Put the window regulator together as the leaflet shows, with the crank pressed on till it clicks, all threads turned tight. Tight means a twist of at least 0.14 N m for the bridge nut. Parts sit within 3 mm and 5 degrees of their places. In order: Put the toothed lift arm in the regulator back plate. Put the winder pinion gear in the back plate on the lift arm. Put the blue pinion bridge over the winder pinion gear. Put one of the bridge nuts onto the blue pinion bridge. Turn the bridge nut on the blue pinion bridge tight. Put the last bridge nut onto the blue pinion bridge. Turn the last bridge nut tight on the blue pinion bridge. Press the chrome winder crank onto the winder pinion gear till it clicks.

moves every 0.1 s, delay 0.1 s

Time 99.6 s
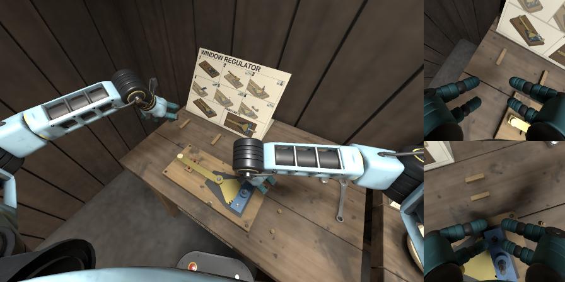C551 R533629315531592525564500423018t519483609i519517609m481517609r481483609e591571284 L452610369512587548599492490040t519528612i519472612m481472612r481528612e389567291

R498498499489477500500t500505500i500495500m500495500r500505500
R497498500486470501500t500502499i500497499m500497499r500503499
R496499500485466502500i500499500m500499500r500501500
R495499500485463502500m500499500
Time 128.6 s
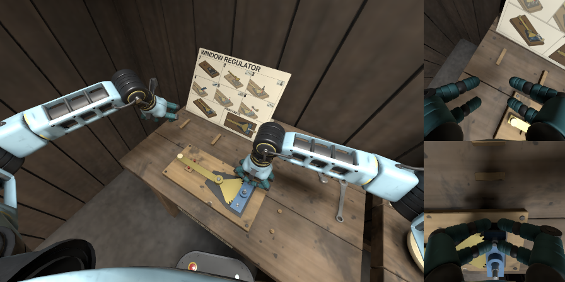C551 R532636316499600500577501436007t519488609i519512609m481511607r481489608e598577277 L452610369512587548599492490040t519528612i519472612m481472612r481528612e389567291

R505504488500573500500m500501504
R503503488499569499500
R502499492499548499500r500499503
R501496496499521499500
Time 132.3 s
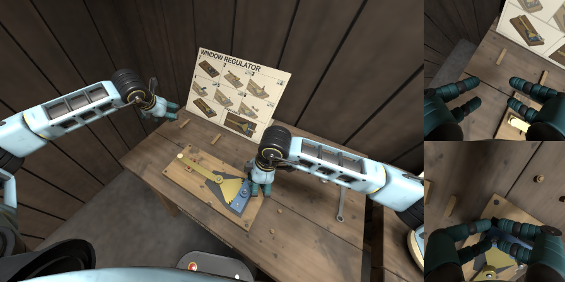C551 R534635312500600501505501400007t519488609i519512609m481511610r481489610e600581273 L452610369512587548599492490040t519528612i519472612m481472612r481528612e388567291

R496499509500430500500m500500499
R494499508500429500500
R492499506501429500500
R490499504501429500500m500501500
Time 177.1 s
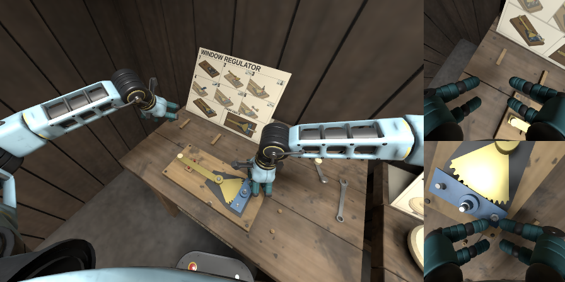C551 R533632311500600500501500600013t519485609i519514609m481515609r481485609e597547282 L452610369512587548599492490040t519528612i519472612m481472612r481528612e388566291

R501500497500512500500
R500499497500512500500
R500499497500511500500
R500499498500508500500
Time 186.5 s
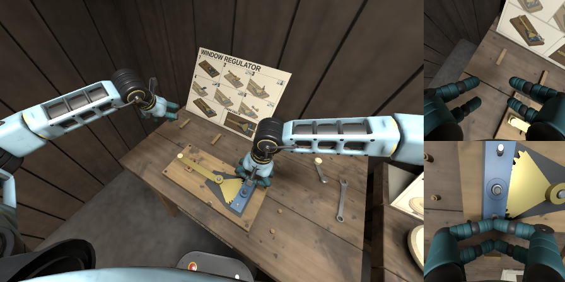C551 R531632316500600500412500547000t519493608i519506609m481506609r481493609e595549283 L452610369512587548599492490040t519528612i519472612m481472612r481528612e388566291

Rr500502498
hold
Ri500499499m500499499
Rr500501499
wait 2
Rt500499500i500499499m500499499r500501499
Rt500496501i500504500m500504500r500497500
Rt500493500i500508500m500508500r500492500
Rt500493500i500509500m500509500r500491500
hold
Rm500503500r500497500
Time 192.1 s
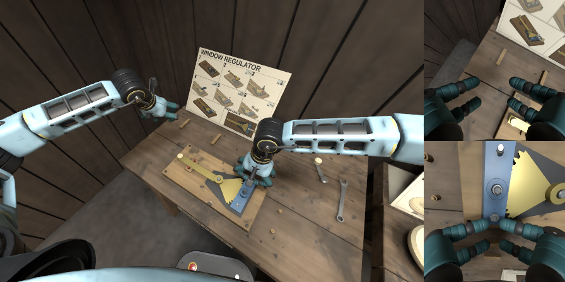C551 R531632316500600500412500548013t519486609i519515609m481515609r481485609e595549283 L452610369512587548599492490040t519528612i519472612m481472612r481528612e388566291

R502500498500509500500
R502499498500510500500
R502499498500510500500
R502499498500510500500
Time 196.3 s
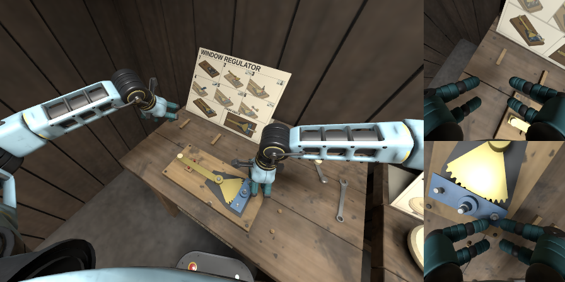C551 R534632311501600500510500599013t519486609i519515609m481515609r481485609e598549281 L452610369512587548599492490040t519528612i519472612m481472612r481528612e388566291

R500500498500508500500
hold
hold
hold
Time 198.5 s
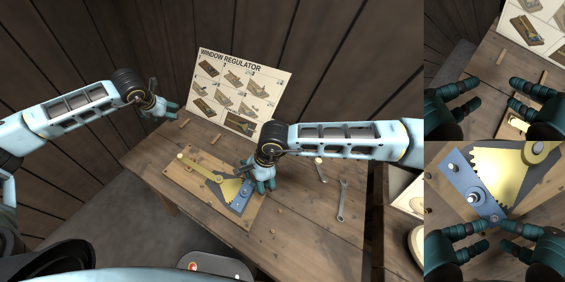C551 R533632314500600500456500590014t519485609i519515609m481516609r481484609e597550282 L452610369512587548599492490040t519528612i519472612m481472612r481528612e388566291

R495499505501446500500
R496499503501460500500e493495504
R498499501500478500500
hold
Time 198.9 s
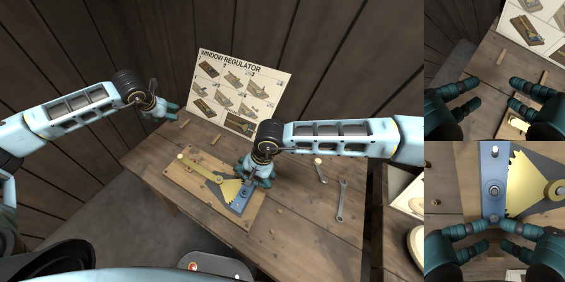C551 R531633315500600500413499550014t519485609i519515609m481516609r481484609e595549283 L452610369512587548599492490040t519528612i519472612m481472612r481528612e388566291

R500499499500498500500
hold
hold
Re501504500
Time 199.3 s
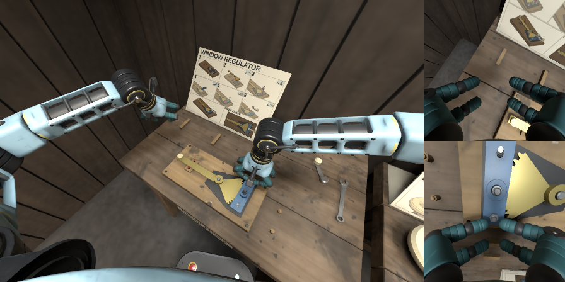C551 R531632316500600500412499547014t519485609i519515609m481516609r481484609e594548284 L452610369512587548599492490040t519528612i519472612m481472612r481528612e388566291

hold
hold
hold
Rt500505500i500495501m500495500r500505500
hold
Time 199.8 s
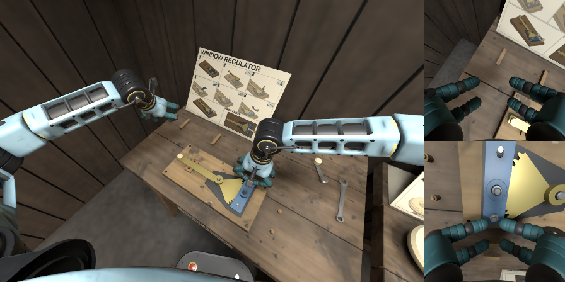C551 R531632316500600500412499547014t519485609i519515609m481516609r481484609e595549283 L452610369512587548599492490040t519528612i519472612m481472612r481528612e388566291

Rt500505500i500495500m500495500r500505500
Rt500505500i500495500m500495500r500505500
Rt500505500i500495500m500495500r500505500
Rt500505500i500495500m500495500r500505500
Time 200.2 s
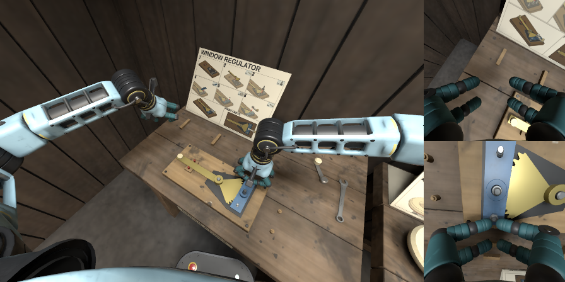C551 R531632316500600500412499547003t519490609i519510609m481510609r481489609e595549283 L452610369512587548599492490040t519528612i519472612m481472612r481528612e388566291

Rt500502500i500498500r500503500
Rt500505496i500492495m500493495r500507495
Rt500503497i500495497m500496497r500504497
Rt500502498i500497498m500498498r500502498
Rt500502499r500502499
Rt500502499i500498498r500502499
hold
Rt500501499
Ri500498498
hold
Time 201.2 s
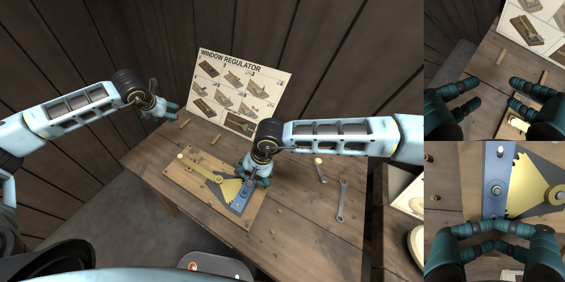C551 R531632316500600500412499547000t519494609i519507609m481506609r481493609e595549283 L452610369512587548599492490040t519528612i519472612m481472612r481528612e388566291

Rr500502498
hold
hold
Rr500501499
hold
Rt500501499
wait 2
Rt500500499i500500499m500500499r500501499
Rt500496500i500504500m500504500r500497500
Rt500491500i500508500m500508500r500493500
Rt500491500i500509500m500508500r500492500
hold
Rt500498500i500503500
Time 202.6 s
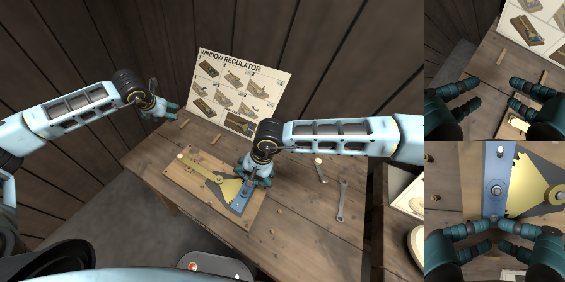C551 R531632316500600500412499547012t519485609i519514609m481513609r481487609e595549283 L452610369512587548599492490040t519528612i519472612m481472612r481528612e388566291

hold
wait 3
Rt500505500i500495500m500495500r500505500
hold
Rt500505500i500495500m500495500
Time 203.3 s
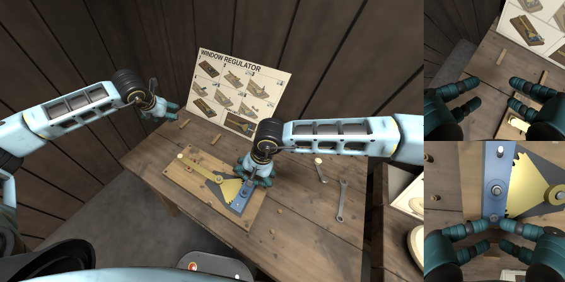C551 R531632316500600500412499547011t519487609i519514609m481513609r481487609e595549283 L452610369512587548599492490040t519528612i519472612m481472612r481528612e388566291

Rt500505500i500495500m500495500r500505500
Rt500505500i500495500m500495500r500505500
Rt500505500i500495500m500495500
Rt500502500i500497500m500498500
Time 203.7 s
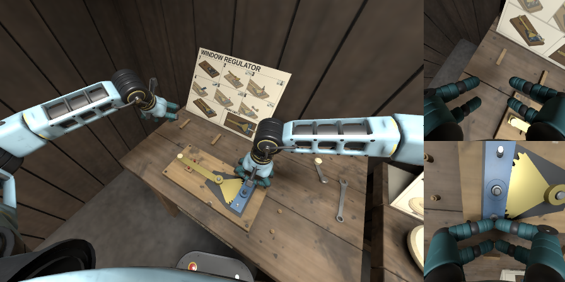C551 R531632316500600500412499547000t519493609i519508609m481508609r481492609e595549283 L452610369512587548599492490040t519528612i519472612m481472612r481528612e388566291

Rt500504497i500493495m500493495r500507495
Rt500502498i500496497m500496497r500504497
Rt500502499i500498498m500497498r500502499
Rm500498499
Ri500498499r500502499
Rt500501499i500498499m500498499r500502499
hold
hold
Rm500498498
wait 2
Rm500499498
Rr500501498
hold
Ri500498498m500498499r500501499
Rt500500499
hold
Ri500499499
hold
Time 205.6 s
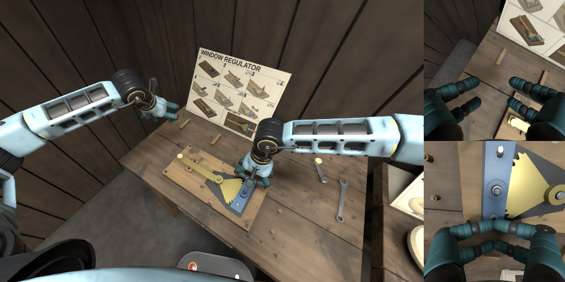C551 R531632316500600500412499547000t519493608i519507608m481506609r481493608e595549283 L452610369512587548599492490040t519528612i519472612m481472612r481528612e388566291

Ri500499499
hold
Ri500499499m500499499r500501499
Rt500497500i500503500m500503500r500497500
Rt500493501i500507501m500507501r500493501
Rt500492501i500508501m500508501r500492501
hold
Rt500498500i500503500m500503500r500497500
hold
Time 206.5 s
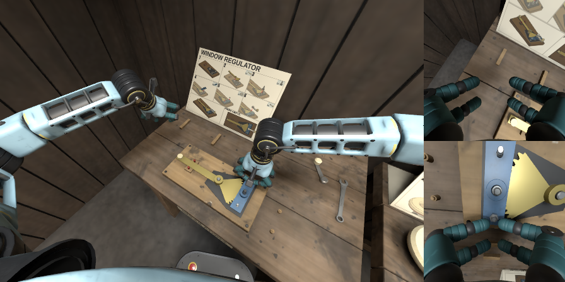C551 R531632316500600500412499547013t519485609i519515609m481514610r481485609e595549283 L452610369512587548599492490040t519528612i519472612m481472612r481528612e388566291

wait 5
Rt500505500i500495500m500495500r500505500
hold
Rt500505500i500495500m500495500r500505500
Rt500505500i500495500m500495500r500505500
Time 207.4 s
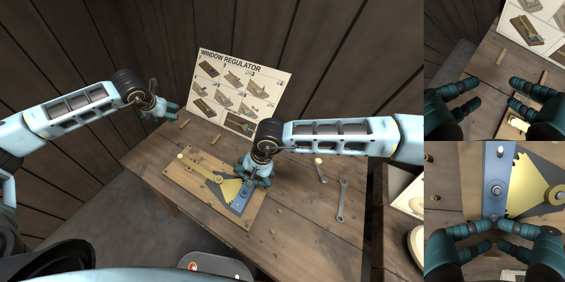C551 R531632316500600500412499547004t519490609i519511609m481510609r481489609e595549283 L452610369512587548599492490040t519528612i519472612m481472612r481528612e388566291

Rt500505500i500495500m500495500r500505500
Rt500505500i500495500m500495500r500505500
Rt500502499i500497498m500496498r500503498
Rt500504496i500493495m500493495r500507495
Rt500502498i500496497m500497497r500503497
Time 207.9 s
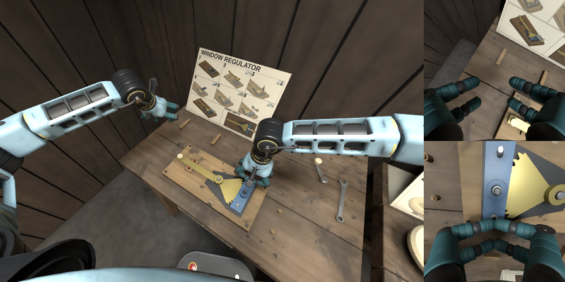C551 R531632316500600500412499547000t519495609i519506609m481506609r481494609e595549283 L452610369512587548599492490040t519528612i519472612m481472612r481528612e388566291

Ri500497498m500497498r500503498
hold
Rm500498498
Rt500501499i500498498r500502498
hold
hold
Rr500502499
Rt500501499
hold
Ri500498499m500498499r500502499
hold
Rt500501499
Rm500499498
Rr500501498
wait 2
Rt500500499i500500498m500499499r500500499
Rt500495500i500504499m500504500r500497500
Rt500491500i500508500m500508501r500492501
Rt500491501i500509501m500509501r500492501
Ri500506501
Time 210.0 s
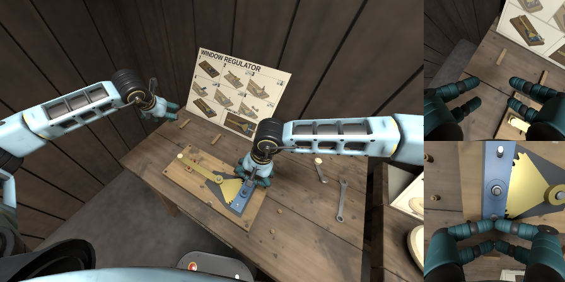C551 R531632316500600500412499547004t519490608i519510608m481509608r481491608e595549283 L452610369512587548599492490040t519528612i519472612m481472612r481528612e388566291

Rm500503500
Rr500499500
Rt500501500
hold
Ri500499500m500499500r500501500
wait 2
R501500498500503500500
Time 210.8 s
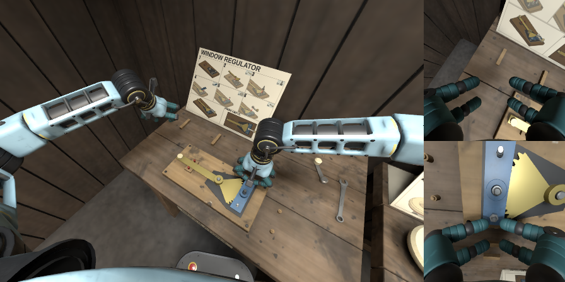C551 R531632316500600500412499547014t519485609i519515609m481514609r481485609e595549283 L452610369512587548599492490040t519528612i519472612m481472612r481528612e388566291

R501500498500507500500
R502500498500509500500
R502499498500510500500
R502499498500510500500
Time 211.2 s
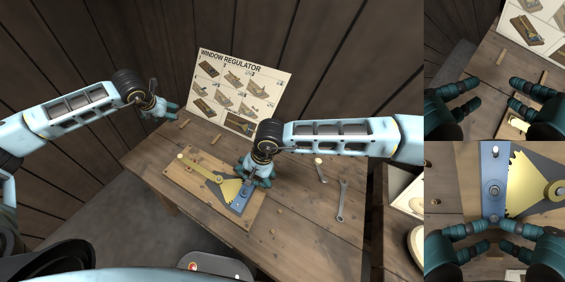C551 R531632315500600500415500553014t519485609i519515609m481514609r481486609e595549283 L452610369512587548599492490040t519528612i519472612m481472612r481528612e388566291

R502499498500510500500
R502500498500510500500
R501500498501509500500
R501500498501507500500
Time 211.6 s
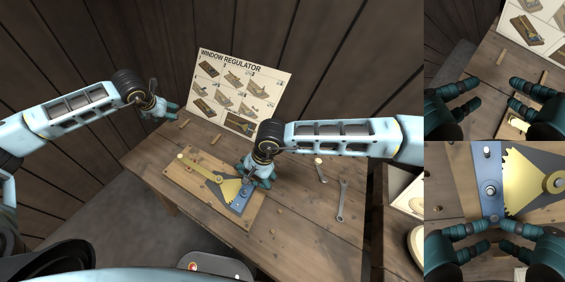C551 R532632315500600500423500564013t519485609i519515609m481514609r481486609e596549283 L452610369512587548599492490040t519528612i519472612m481472612r481528612e388566291

hold
R501499499500501500500
hold
hold
R501500499500504500500
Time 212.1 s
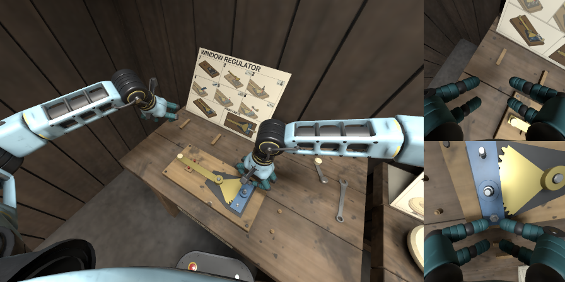C551 R532632315500600501426499567013t519485609i519515609m481514609r481486609e596549283 L452610369512587548599492490040t519528612i519472612m481472612r481528612e388566291

R501500498500508500500
R502500498500511500500
R502499497500512500500
R502499497500513500500
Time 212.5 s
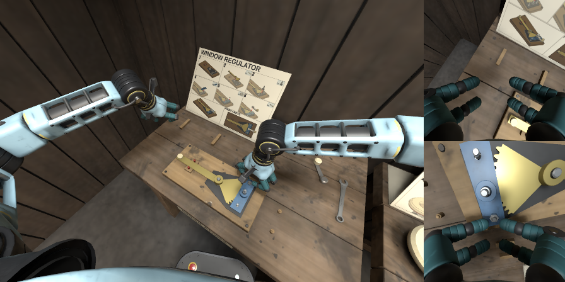C551 R532632315500600501432500574013t519485609i519515609m481514609r481486609e596549283 L452610369512587548599492490040t519528612i519472612m481472612r481528612e388566291

R501499497500512500500
R501500497500512500500
R501500497500512500500
R502500497500512501500
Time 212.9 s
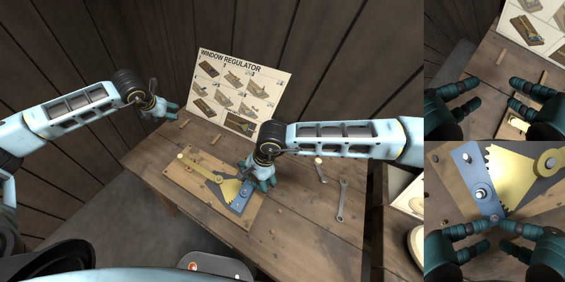C551 R532632314500600501446500584013t519485609i519515609m481514609r481486609e597550282 L452610369512587548599492490040t519528612i519472612m481472612r481528612e388566291

R502500497500512501500
R502500497500512500500
R501500497500512500500
R501499498500512500500
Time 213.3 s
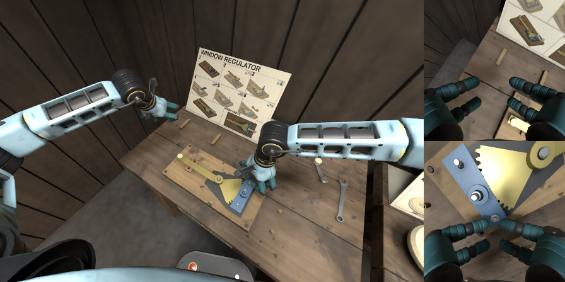C551 R533633313500600500458500591013t519485609i519515609m481514609r481486609e597550282 L452610369512587548599492490040t519528612i519472612m481472612r481528612e388566291

R501499498500512500500
R501499497500512500500
R501500497500511500500
R501500498500508500500
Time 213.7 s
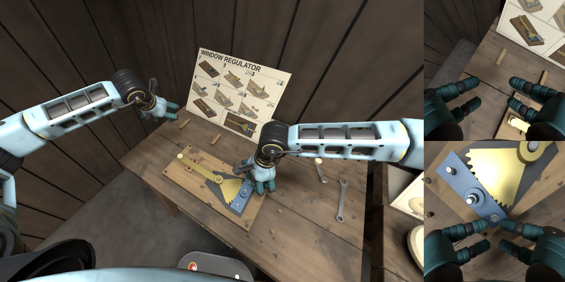C551 R533632313500600500471500596013t519485609i519515609m481514609r481486609e598550282 L452610369512587548599492490040t519528612i519472612m481472612r481528612e388566291

hold
hold
hold
R500499498501504500500
R501499497501508500500
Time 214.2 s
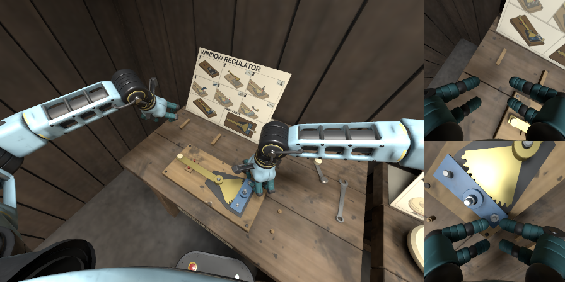C551 R533632313500600500477500597013t519485609i519515609m481514609r481486609e598550281 L452610369512587548599492490040t519528612i519472612m481472612r481528612e388566291

R501499497500511500500
R501500497500512500500
R500500497500512500500
R500500497500512500500
